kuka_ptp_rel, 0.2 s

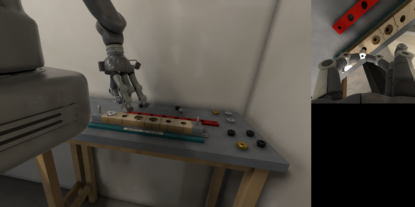R joints -66 33 -52 132 11 45 97, 406 63 86, -9 -23 -97, -36 -90 25, 12, tips 0 -20 158, 30 102 174, 0 15 160, -30 101 174. Torso joints 817. Base. Camera 15 -262 268, 85 41 -33, 45 -89 5

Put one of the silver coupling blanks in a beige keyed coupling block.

PTP_REL {A1 1.18, A2 0.96, A3 0.33, A4 0.55, A5 1.16, A6 -0.29, A7 0.62}
GRIP(0.0)
SET_index({index_x 0.0, index_y 4.4, index_z -2.3})
SET_ring({ring_x 0.0, ring_y -1.8, ring_z 0.2})
